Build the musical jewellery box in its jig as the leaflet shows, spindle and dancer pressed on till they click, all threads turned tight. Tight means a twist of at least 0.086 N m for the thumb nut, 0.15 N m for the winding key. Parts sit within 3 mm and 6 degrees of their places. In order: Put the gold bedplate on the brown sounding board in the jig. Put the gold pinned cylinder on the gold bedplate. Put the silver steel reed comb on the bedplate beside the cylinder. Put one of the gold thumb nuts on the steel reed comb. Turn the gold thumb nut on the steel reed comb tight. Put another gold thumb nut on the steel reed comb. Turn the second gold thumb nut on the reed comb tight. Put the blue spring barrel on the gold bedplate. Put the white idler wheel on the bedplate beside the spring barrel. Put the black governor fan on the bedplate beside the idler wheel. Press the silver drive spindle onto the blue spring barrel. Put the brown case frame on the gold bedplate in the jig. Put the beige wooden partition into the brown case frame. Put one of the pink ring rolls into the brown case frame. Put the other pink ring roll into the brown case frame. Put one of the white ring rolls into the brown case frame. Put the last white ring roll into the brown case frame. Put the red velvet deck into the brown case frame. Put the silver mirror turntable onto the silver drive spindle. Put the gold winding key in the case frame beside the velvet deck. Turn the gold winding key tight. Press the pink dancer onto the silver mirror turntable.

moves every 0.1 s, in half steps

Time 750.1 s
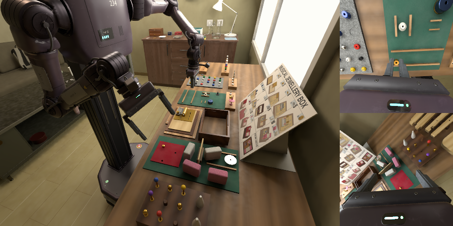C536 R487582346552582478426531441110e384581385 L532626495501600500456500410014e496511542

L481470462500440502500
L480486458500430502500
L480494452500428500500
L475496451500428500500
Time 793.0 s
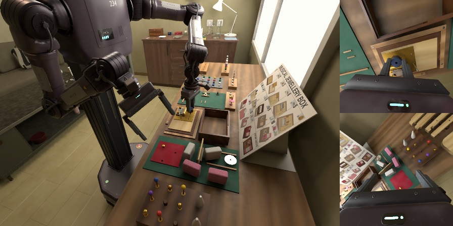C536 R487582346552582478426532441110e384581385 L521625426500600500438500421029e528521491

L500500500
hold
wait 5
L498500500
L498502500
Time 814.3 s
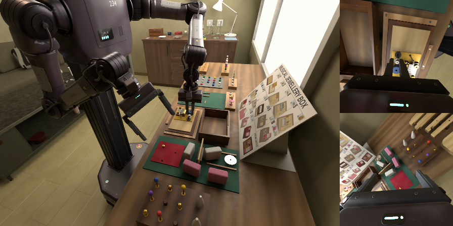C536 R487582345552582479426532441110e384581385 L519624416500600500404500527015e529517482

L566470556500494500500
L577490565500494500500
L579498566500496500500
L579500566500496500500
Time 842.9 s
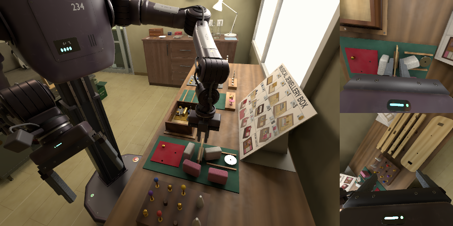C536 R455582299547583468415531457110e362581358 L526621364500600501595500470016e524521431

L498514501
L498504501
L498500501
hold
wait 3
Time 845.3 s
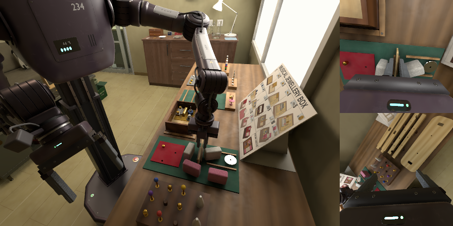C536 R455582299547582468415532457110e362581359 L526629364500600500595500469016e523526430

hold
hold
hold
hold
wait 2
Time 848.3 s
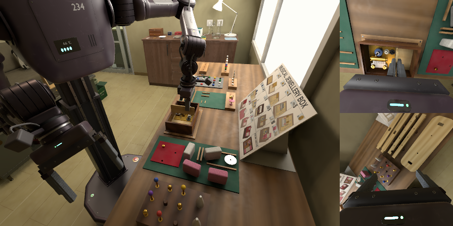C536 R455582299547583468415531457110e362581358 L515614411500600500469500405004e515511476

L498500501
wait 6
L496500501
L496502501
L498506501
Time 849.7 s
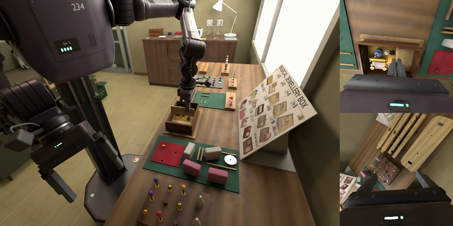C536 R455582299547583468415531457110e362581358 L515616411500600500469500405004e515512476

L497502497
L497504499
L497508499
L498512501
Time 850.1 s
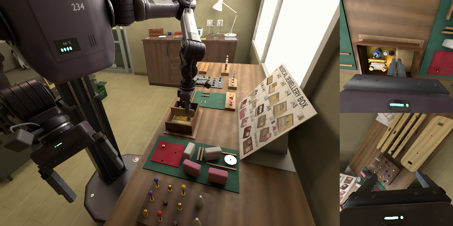C536 R455582299547582468415531457110e362581358 L515617411500600500469500405004e516512475

L498516501
L498520501
L498524501
L496526499
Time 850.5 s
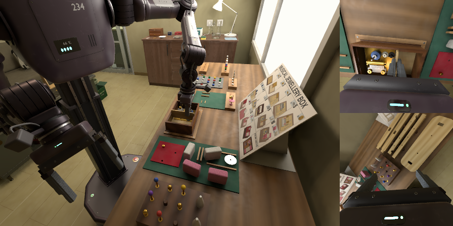C536 R455582299547583468415531457110e362581358 L515623411500600500469500405004e516514473

L498522501
L498516501
L497508499
L497502499
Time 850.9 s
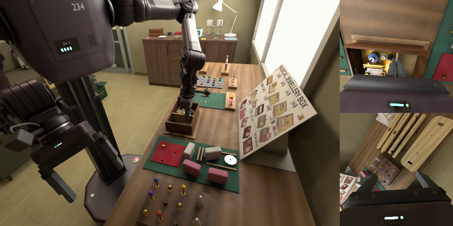C536 R455582299547582468415531457110e362581358 L515627411500600500469500405004e517515472

hold
hold
L498500501500500500510
hold
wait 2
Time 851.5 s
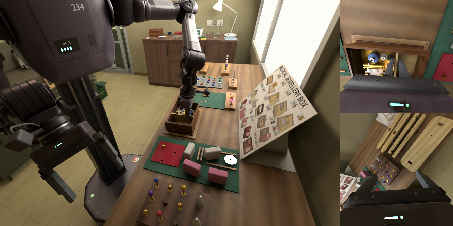C536 R455582299547583468415531457110e362581358 L515627411500600500469500405014e517515472

hold
hold
L496490501
L496476501
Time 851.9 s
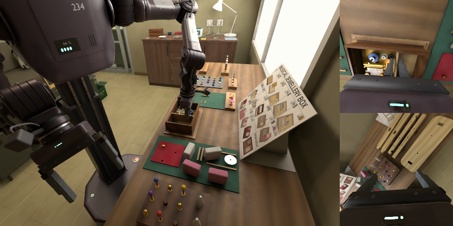C536 R455582299547583468415531457110e362581358 L515625411500600500469500405014e517515472

L500456494500498500500
L502436482500494500500
L507440459500480500540
L513468428500460500540
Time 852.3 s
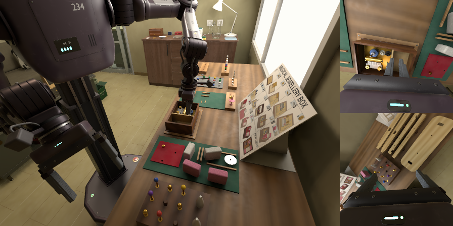C536 R455582300547582468415531457110e362581358 L517614404500600500481500402014e517512472

L518490407502448499540
L521498402502444499540e534508402
L523498401500444500540e525506400
L521498402499444498531e517508403
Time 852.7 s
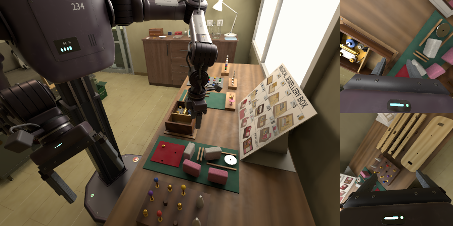C536 R455583299547583468415531457110e362581358 L521614385500600501518501402058e524514452

L521498402499444498500
L521498402500444500500
L520498400500444500500
L521498402499444498500
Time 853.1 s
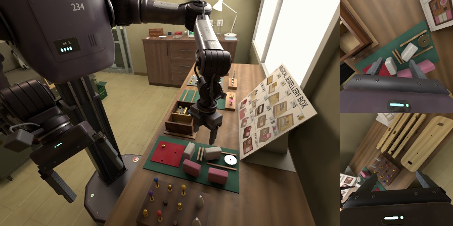C536 R455582299547583468415531457110e362581358 L527614360500600501562501421074e525517430

L521498402497444499500
L522498404499444498500
L520498406499446498500
L519498409499448498500e452506392
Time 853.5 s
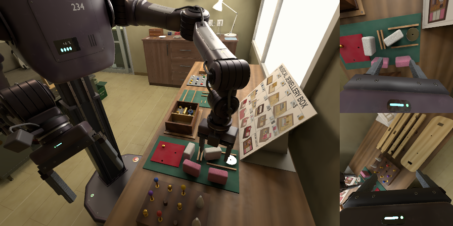C536 R455582299547583468415531457110e362581358 L532614338500600501589501454074e519521409

L517508428499460498500e449500403
L511522458499476498500e457508437
L507528485497490499500e475514464
L504522499e486514484
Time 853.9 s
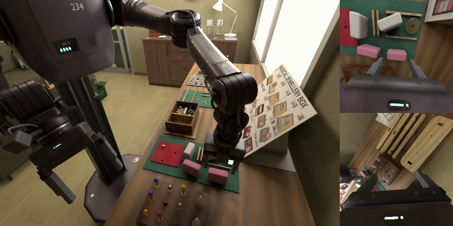C536 R455583299547582468415532457110e361581359 L534618330500600501595500469074e510522394

L501512504499500498500
L498506505
L499502503500500500500
L499500503
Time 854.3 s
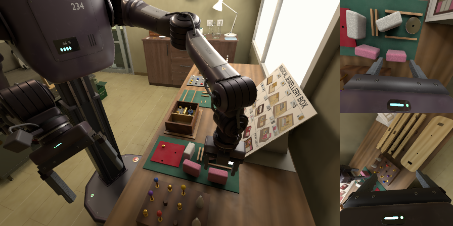C536 R455582299547582468415532457110e361581359 L534620330500600500595500469074e509523394

hold
hold
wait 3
L498498505
hold
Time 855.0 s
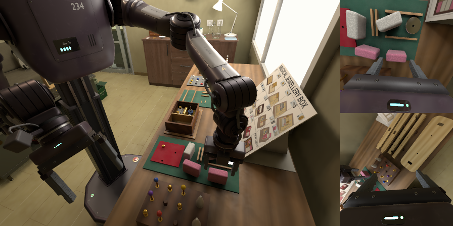C536 R455582299547582468415532457110e361581359 L534620330500600500595500469074e510523394

hold
hold
L498506505
L499514509
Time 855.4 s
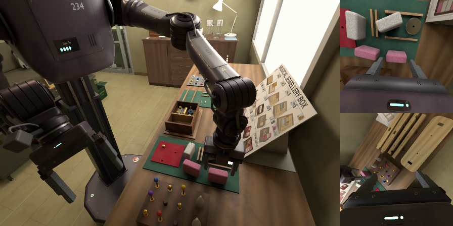C536 R455582299547582468415532457110e361581359 L534621330500600500595500469074e510523394

L498518507
L498516505
L497510503
hold
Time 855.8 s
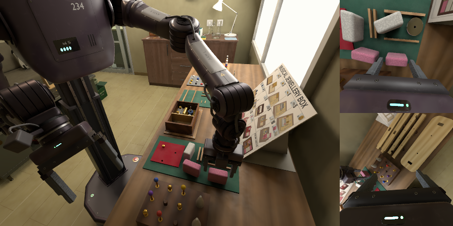C536 R455582299547582468415532457110e361581359 L534625331500600500595500469074e509525394

hold
L497496503500500500494
hold
hold
hold
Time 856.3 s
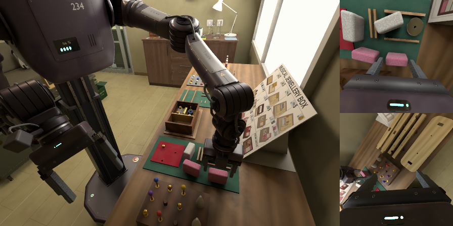C536 R455582299547582468415532457110e361581359 L534625331500600500595500469069e509525394

L499498503500500500494
hold
L496498501500500500494
hold
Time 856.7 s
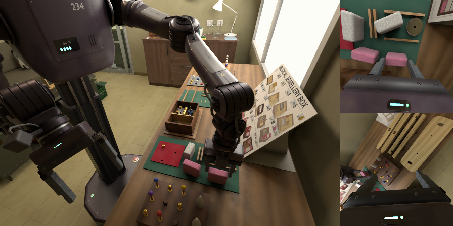C536 R455582299547582468415532457110e361581359 L534625331500600501595500469064e509525394

L497498503500500500494
hold
hold
L499484503
L499464504
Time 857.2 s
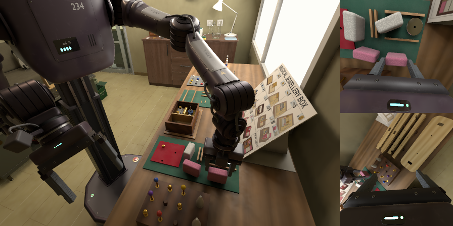C536 R455583299547583468415532457110e361581359 L534622331500600501595500469064e509525394

L496438512
L491422524500504500500e535454539
L489424540498518501500e541450551
L484442557500536500500
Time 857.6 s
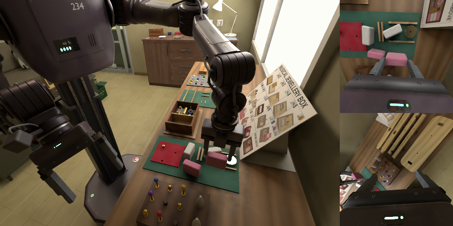C536 R455582299547582468415532457110e361581359 L532607337500600500591500460064e517515404

L481466574500552500500
L478482588501562502500
L474492596501564502500
L473496598500564500500
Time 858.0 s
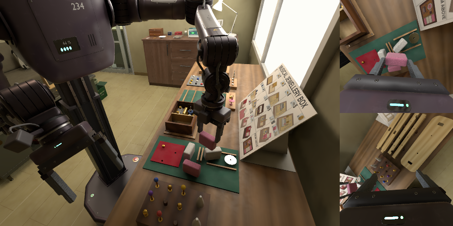C536 R455582299547583468415532457110e362581359 L529604354500600500568499427064e524510423

L471498599502564499500
L471498599502564499500e505484583
L473500598501564502500e499482587
L473500598501562502500
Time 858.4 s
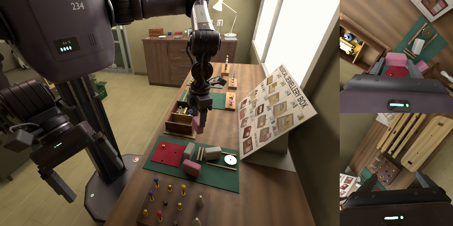C536 R455582299547582468415532457110e362580359 L522604379500600500519500402064e525507444

L472498596500562500500
L475498591502560499500
L478498577502550499500
L482500559500538500500
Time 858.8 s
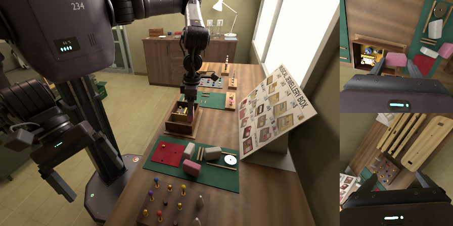C536 R455582299547582468415532457110e362581359 L517604397500600500478500402064e521506463

L487508536500526500500
L494514519502514499500
L496514508
L499512503
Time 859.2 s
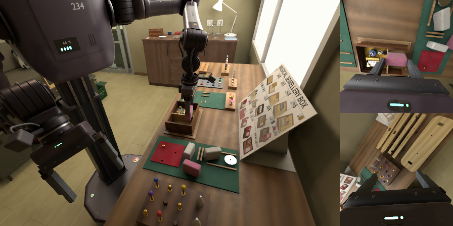C536 R455582299547583468415532457110e362581359 L516607401500600500469500405064e519507468

L498510501500500500500
L496506499
hold
L497500499
hold
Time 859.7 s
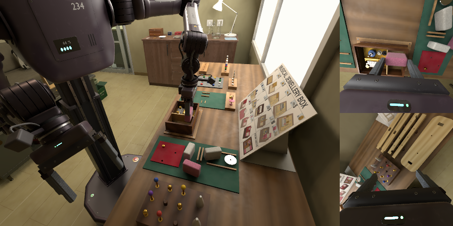C536 R455582299547582468415532457110e362581359 L516608401500600500469500405064e519508468

L498498501
hold
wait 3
L497498497
hold
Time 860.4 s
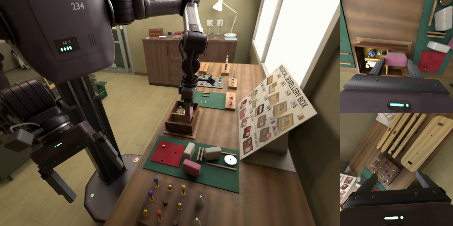C536 R455582299547582468415531457110e362581359 L516608401500600500469500405064e519508467

hold
hold
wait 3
L497500499
L497504499
